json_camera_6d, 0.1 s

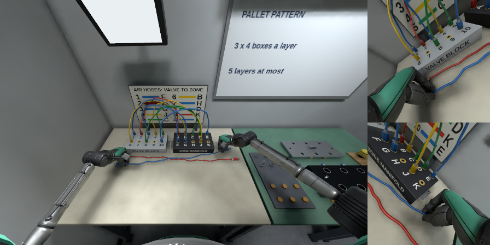R 227 161 735, -2 77 64, -31 -61 73, 2, tips 15 36 126, 25 53 126, 7 53 126, -10 40 66, -22 39 60. L -318 217 670, 3 76 65, 5 65 -76, 2, tips 15 -34 126, 25 -50 126, 7 -51 126, -10 -40 66, -21 -39 60. Base. Head 0 40. Camera 617, 0 -76 -65
{"right": {"position": [0.227, 0.161, 0.735], "rotation": [-0.950, 0.181, -0.253, -0.311, -0.609, 0.729], "gripper": 0.002, "thumb": [0.015, 0.036, 0.126], "index": [0.025, 0.053, 0.126], "middle": [0.007, 0.053, 0.126], "ring": [-0.010, 0.040, 0.066], "little": [-0.022, 0.039, 0.060]}, "left": {"position": [-0.318, 0.217, 0.670], "rotation": [0.998, -0.056, 0.021, 0.052, 0.649, -0.759], "gripper": 0.002, "thumb": [0.015, -0.034, 0.126], "index": [0.025, -0.050, 0.126], "middle": [0.007, -0.051, 0.126], "ring": [-0.010, -0.040, 0.066], "little": [-0.021, -0.039, 0.060]}, "base": [0.000, 0.000, 0.000], "head": [0.001, 0.699]}

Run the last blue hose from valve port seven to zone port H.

{"right": {"position": [0.227, 0.166, 0.738], "rotation": [-0.951, 0.179, -0.254, -0.310, -0.604, 0.734], "gripper": 0.000, "thumb": [0.015, 0.044, 0.124], "index": [0.024, 0.048, 0.125], "middle": [0.006, 0.050, 0.125], "ring": [-0.010, 0.039, 0.066], "little": [-0.021, 0.039, 0.060]}, "left": {"position": [-0.318, 0.221, 0.673], "rotation": [0.998, -0.056, 0.021, 0.052, 0.645, -0.763], "gripper": 0.000, "thumb": [0.016, -0.049, 0.122], "index": [0.023, -0.044, 0.124], "middle": [0.006, -0.046, 0.123], "ring": [-0.010, -0.040, 0.064], "little": [-0.021, -0.040, 0.058]}, "base": [0.000, 0.000, 0.000], "head": [0.001, 0.699]}
